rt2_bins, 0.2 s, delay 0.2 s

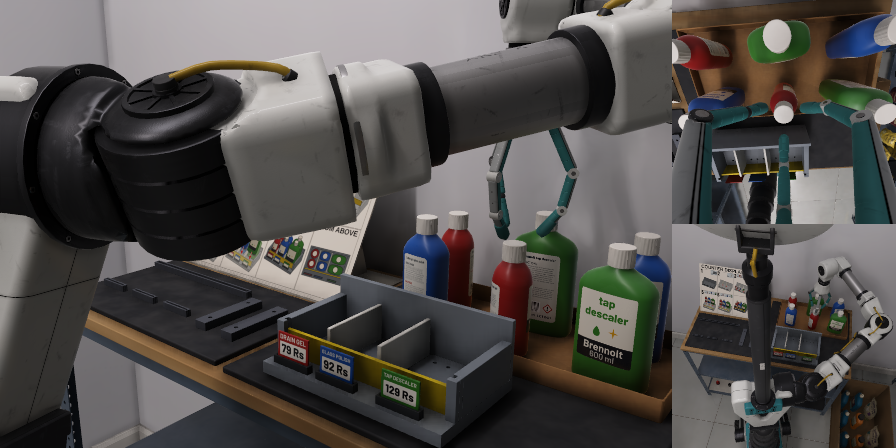R 568 -367 996, -1 0 -100, -79 -62 0, 50, tips 0 -31 200, 27 16 200, -27 16 199. Base. Camera -334 -478 1232, 89 37 -26, 38 -92 0

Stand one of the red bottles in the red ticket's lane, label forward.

0 127 128 121 128 128 128 187 128 130 128 126 126 128 130 127 128 128 128 128
